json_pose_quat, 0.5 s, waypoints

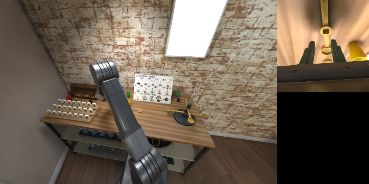R 511 281 849, 8 -35 -93, 97 23 -1, 34. Base. Head 9 36. Camera -82 15 1487, 80 12 -58, 15 -99 0
{"arm": {"position": [0.511, 0.281, 0.849], "rotation": [0.140, 0.610, 0.772, -0.115], "gripper": 0.034}, "base": [0.000, 0.000, 0.000], "head": [0.149, 0.620]}

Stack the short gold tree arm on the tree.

{"arm": {"position": [0.508, 0.338, 0.835], "rotation": [0.124, 0.608, 0.777, -0.102]}}
